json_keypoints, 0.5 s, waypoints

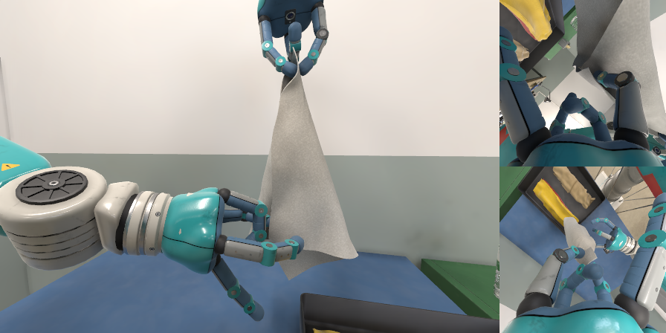R 429 -9 427, -22 -13 -97, -1 99 -13, 0, tips 0 -5 122, 98 0 106, 0 6 122, 17 0 79. L 382 7 225, 35 -92 -18, 93 36 0, 39, tips 0 29 123, 98 0 107, 0 -23 123, 17 0 79. Base. Head 9 6. Camera 168 14 324, 98 15 -10, 15 -99 0
{"right": {"points": [455.6, 6.5, 542.8, 429.1, -19.1, 428.1, 428.8, 0.7, 425.5], "thumb": [0.0, -5.1, 121.9], "index": [98.1, 0.0, 106.5], "middle": [0.0, 6.4, 121.8], "ring": [17.3, 0.0, 79.2]}, "left": {"points": [339.9, 117.2, 246.3, 409.6, 17.4, 225.3, 354.6, -3.7, 225.2], "thumb": [0.0, 29.4, 123.2], "index": [97.8, 0.0, 106.5], "middle": [0.0, -22.8, 123.1], "ring": [17.2, 0.0, 78.8]}, "base": [0.0, 0.0, 0.000], "head": [0.150, 0.098]}

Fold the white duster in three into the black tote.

{"right": {"points": [455.4, 6.8, 542.9, 428.9, -18.9, 428.2, 428.6, 0.9, 425.6], "thumb": [0.0, -0.9, 119.7], "index": [97.4, 0.0, 106.1], "middle": [0.0, 0.5, 118.7]}, "left": {"points": [340.3, 114.3, 245.8, 410.2, 14.6, 224.8, 354.9, -6.6, 224.6], "thumb": [0.0, 29.5, 123.2], "index": [98.0, 0.0, 106.7], "middle": [0.0, -22.6, 123.3], "ring": [17.2, 0.0, 79.3]}}
